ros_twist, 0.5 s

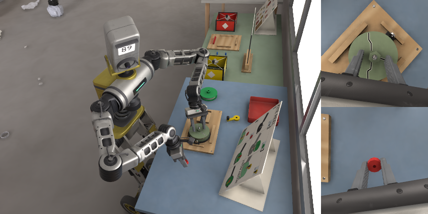R 411 -151 81, 33 7 -94, 48 -87 11, 26. L 380 90 63, 27 -31 -91, -75 -66 0, 46. Base. Camera 767 -802 1118, -42 61 -67, 87 48 -11

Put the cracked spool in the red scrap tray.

right_twist: {linear: {x: 0.000, y: 0.000, z: 0.000}, angular: {x: 0.00, y: 0.00, z: 0.00}}
right_gripper: {position: 0.000}
left_twist: {linear: {x: 0.000, y: 0.000, z: 0.011}, angular: {x: 0.00, y: 0.00, z: 0.00}}
left_gripper: {position: 0.000}
cmd_vel: {linear: {x: 0.000, y: 0.000}, angular: {z: 0.000}}
